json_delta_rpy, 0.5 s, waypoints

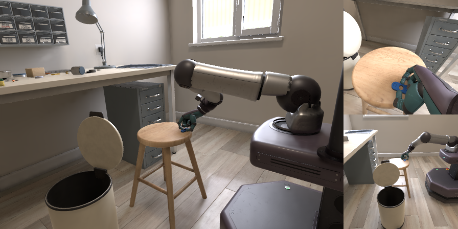R 562 -101 446, 3 49 -87, 100 -6 0, 9, tips 18 29 107, 18 63 108, 6 45 63, -10 42 56, -22 41 51. Camera -34 714 844, 61 -74 -29, -78 -63 -5

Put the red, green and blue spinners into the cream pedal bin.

{"arm": {"position": {"x": -3.9, "y": 33.1, "z": 34.7}, "rotation": {"roll": -0.4, "pitch": -5.3, "yaw": 3.0}, "grip": 0.00, "thumb": {"thumb_x": -1.1, "thumb_y": 3.0, "thumb_z": -1.9}, "index": {"index_x": 0.0, "index_y": -6.0, "index_z": -2.9}, "middle": {"middle_x": 0.0, "middle_y": 0.0, "middle_z": 1.0}, "ring": {"ring_x": -0.2, "ring_y": 0.1, "ring_z": 0.9}, "little": {"little_x": -0.1, "little_y": 0.0, "little_z": 1.0}}}
